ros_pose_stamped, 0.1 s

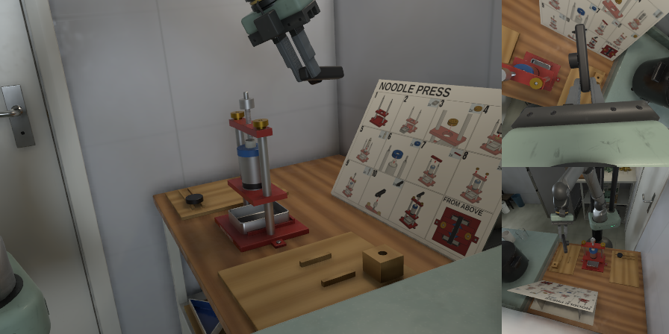R 549 -316 332, 37 -19 -91, 14 -96 25, 17. Base. Camera 11 -795 395, 61 73 -29, 74 -66 -10
pose: {position: {x: 0.5492, y: -0.3165, z: 0.3320}, orientation: {x: 0.973, y: 0.093, z: 0.177, w: 0.112}}
gripper: {position: 0.0169}
base: {forward: 0.0000, left: 0.0000, turn_left: 0.000}

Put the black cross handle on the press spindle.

pose: {position: {x: 0.5439, y: -0.2902, z: 0.3609}, orientation: {x: 0.961, y: 0.083, z: 0.152, w: 0.218}}
gripper: {position: 0.0000}
base: {forward: 0.0000, left: -0.0001, turn_left: 0.000}
